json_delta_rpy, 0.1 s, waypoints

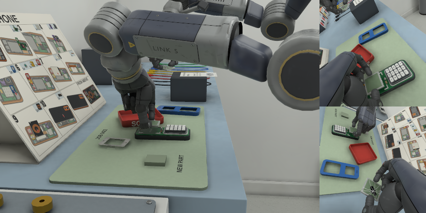R 499 -301 104, -8 4 -100, 46 89 0, 19, tips 17 23 107, 17 69 108, 6 45 63, -10 42 56, -22 42 51. L 484 -34 27, -14 -1 -99, -9 100 0, 19, tips 17 -23 107, 17 -69 108, 6 -45 62, -10 -42 56, -22 -42 51. Base. Camera 334 584 243, 20 -94 -26, -98 -20 -2

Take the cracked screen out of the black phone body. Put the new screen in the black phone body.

{"right": {"position": {"x": 0.9, "y": -0.9, "z": -0.2}, "grip": 0.04, "thumb": {"thumb_x": -0.6, "thumb_y": 4.1, "thumb_z": -1.6}, "index": {"index_x": 1.2, "index_y": -7.1, "index_z": -3.1}, "middle": {"middle_x": 0.0, "middle_y": 0.1, "middle_z": 0.0}, "ring": {"ring_x": -0.1, "ring_y": 0.2, "ring_z": -0.2}, "little": {"little_x": 0.4, "little_y": 0.0, "little_z": 0.0}}, "left": {"position": {"x": -1.1, "y": -1.3, "z": -5.6}, "rotation": {"roll": -1.4, "pitch": 0.6, "yaw": 0.5}, "grip": 0.04, "thumb": {"thumb_x": -0.1, "thumb_y": -5.0, "thumb_z": -2.2}, "index": {"index_x": 1.1, "index_y": 7.9, "index_z": -3.2}, "middle": {"middle_x": 0.0, "middle_y": 0.7, "middle_z": 0.8}, "ring": {"ring_x": -0.5, "ring_y": 0.4, "ring_z": 0.5}, "little": {"little_x": 0.6, "little_y": 0.9, "little_z": 0.7}}, "base": {"forward": -0.2, "left": 0.1, "turn_left": 0.0}}
